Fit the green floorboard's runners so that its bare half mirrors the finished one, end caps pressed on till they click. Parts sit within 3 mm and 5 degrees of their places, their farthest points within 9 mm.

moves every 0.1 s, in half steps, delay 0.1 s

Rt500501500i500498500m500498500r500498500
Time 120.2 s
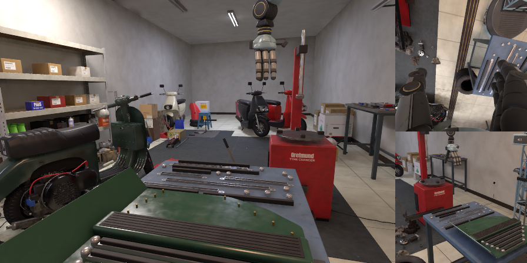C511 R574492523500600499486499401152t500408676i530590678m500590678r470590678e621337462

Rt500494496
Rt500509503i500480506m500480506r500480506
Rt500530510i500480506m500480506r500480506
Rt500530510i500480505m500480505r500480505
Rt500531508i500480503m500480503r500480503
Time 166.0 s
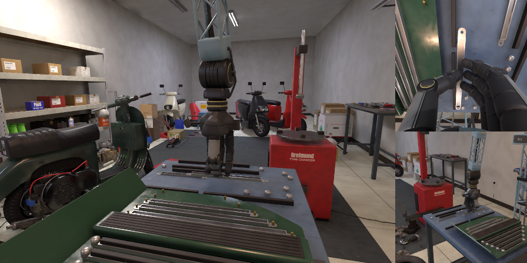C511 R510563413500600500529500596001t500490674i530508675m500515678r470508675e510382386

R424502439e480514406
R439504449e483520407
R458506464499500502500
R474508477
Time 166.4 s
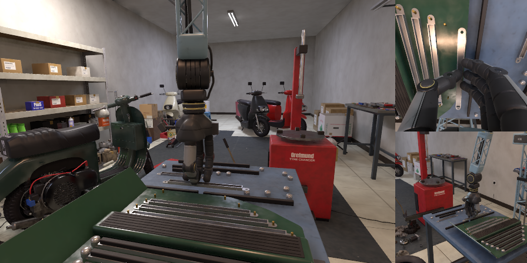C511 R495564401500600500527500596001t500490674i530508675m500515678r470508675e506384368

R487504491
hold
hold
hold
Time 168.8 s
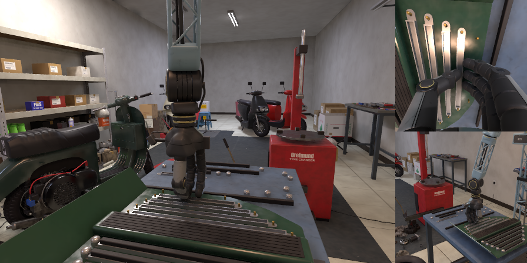C511 R490571394500600500527500596006t500486676i530515677m500515678r470515677e505391362

Ri500499500r500499500
Rt500494502i500497500r500497500
Rt500502500i500496500r500496500
Rt500509497
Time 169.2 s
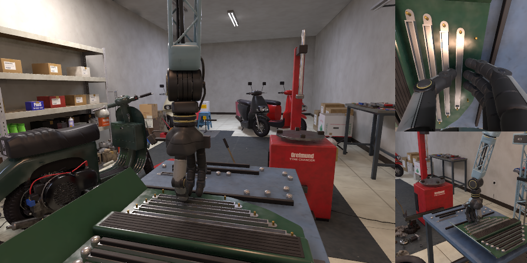C511 R490570394500600500527500596014t500478678i530516677m500515678r470516677e505391362

Rt500515494
Rt500517492
Rt500516492
Rt500510495
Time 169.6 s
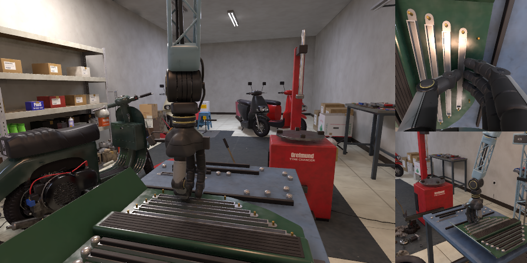C511 R490571393500600500527500596000t500491673i530515677m500515678r470515677e505391362

Rt500501500
Rt500493504
R501492503t500486506m500499500
R500482500t500480507
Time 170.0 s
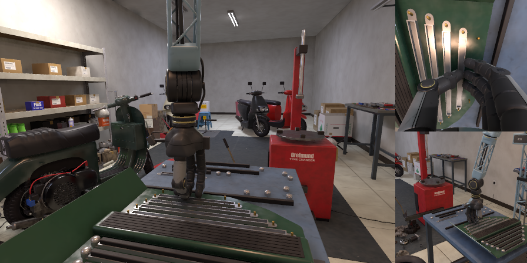C511 R490571393500600500527500596001t500491674i530515677m500515678r470515677e505391362

R499472506t500482506
R500472513t500498501
R498482512t500507498i500500501r500500501
Rt500510496
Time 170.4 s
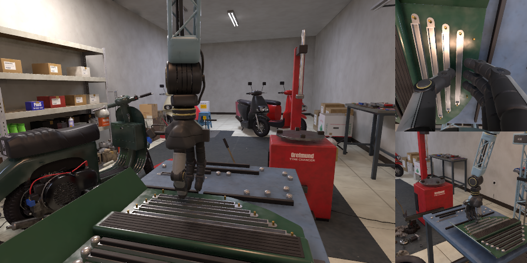C511 R490566395500600500527500596015t500476679i530515677m500514678r470515677e505387362

hold
Rt500504498
R500498504
R498496517
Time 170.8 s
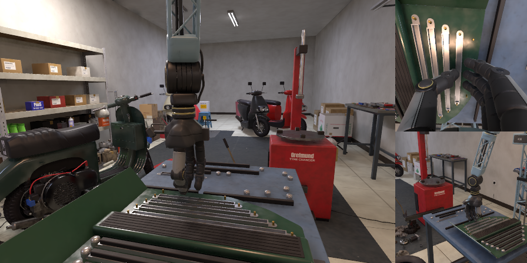C511 R489566395500600500527500596007t500484676i530515678m500514678r470515678e505387362

R496492534
R492488557
R491488577
R488492595
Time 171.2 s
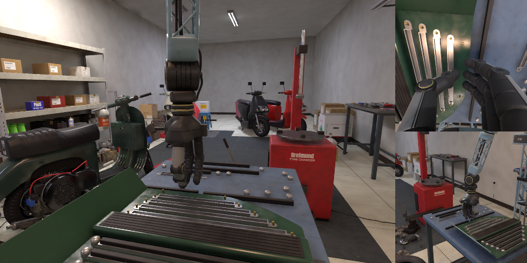C511 R488564403500600500527500596006t500485676i530515678m500514678r470515678e505387364

R488498604e503528542
R487500609
R487500606
R488502604
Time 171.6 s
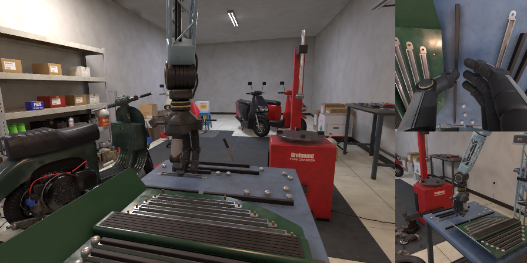C511 R486563424500600500527500596006t500485676i530515678m500514678r470515678e506392372

R487510602
R488518595
R489524585e511554540
R491528568e511552535
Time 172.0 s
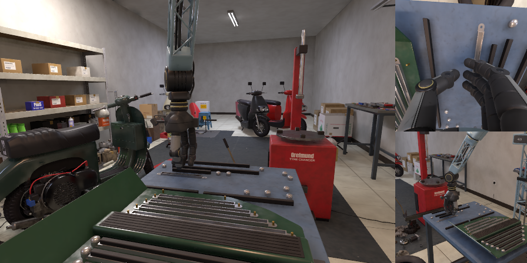C511 R483566444500600499527500596006t500485676i530515678m500514678r470515678e508399383

R493528548
R497524532
R496512520
R498506508502502501500
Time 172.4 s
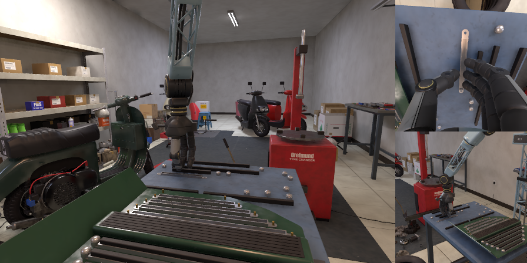C511 R482571453500600499527500596006t500485676i530515678m500514678r470515678e510409390

R499502502
hold
hold
R504508502
R505516503
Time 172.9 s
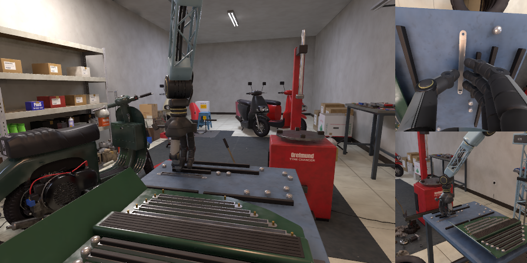C511 R482571454500600500528500596006t500485676i530515678m500514678r470515678e510410390

R505522503
R502522501
R500520500
R500516500
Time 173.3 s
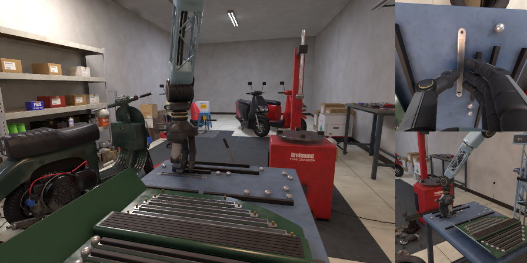C511 R482575454500600500528500596006t500485676i530515678m500514678r470515678e511413391

R501510498
Rt500501500
hold
hold
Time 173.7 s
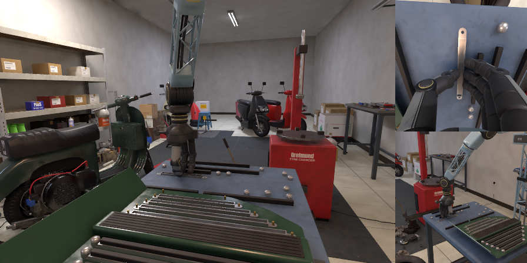C511 R482577454500600500528500596006t500485676i530515678m500514678r470515678e511415392

Rt500506498i500486494m500501500r500486494
Rt500523488
Ri500486494r500486494
Ri500487493r500487493
hold
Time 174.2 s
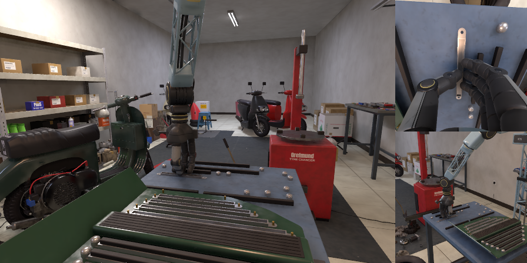C511 R482577454500600500528500596001t500491674i530509676m500515678r470509676e511415392

Rm500499500
Rr500487494
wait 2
R500492500
R501480498
R501458494
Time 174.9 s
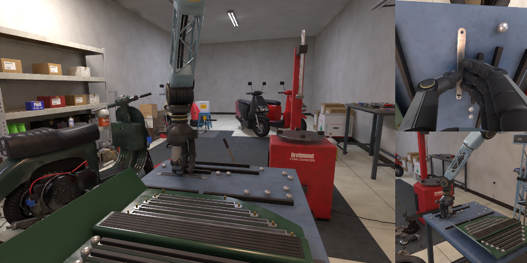C511 R482577454500600500528500596001t500490674i530508675m500514678r470509676e511415392

R503444486
R507442470e488434471
R514454448e487440461
R522474421
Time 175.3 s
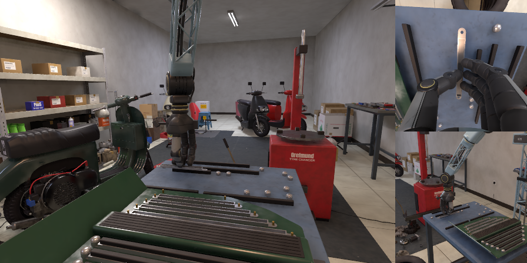C511 R483567451499600500528500596001t500490674i530508675m500514678r470509676e509404389

R527488403
R530498392
R529498391e492462455
R529500391e494464456
